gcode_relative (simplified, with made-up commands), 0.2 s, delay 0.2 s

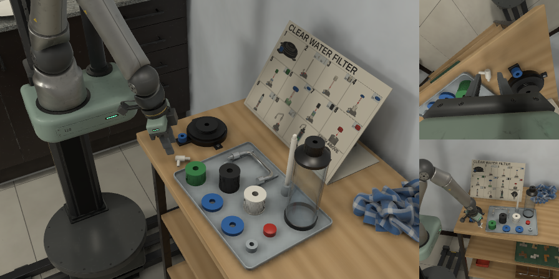R 386 207 59, 9 23 -97, -87 50 4, 36. Base. Camera 1289 -148 906, -67 35 -65, 47 88 0

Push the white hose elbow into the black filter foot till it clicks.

G91 G1 X1.5 Y-2.9 Z2.1 A4.0 B-3.2 C-0.2 S39.5
